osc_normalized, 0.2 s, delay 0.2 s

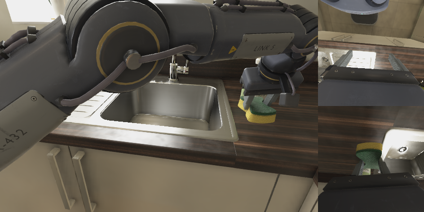R 510 -706 998, 51 -2 -86, -14 99 -10, 42. L 339 130 1191, 0 0 -100, 0 100 0, 110. Camera 2 -543 1232, 87 17 -46, 19 -98 0

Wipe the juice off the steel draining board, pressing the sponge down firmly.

[0.021, 0.267, -0.005, 0.012, -0.010, -0.029, 0.26, 0.000, 0.000, 0.000, 0.000, 0.000, 0.000, -1.00]
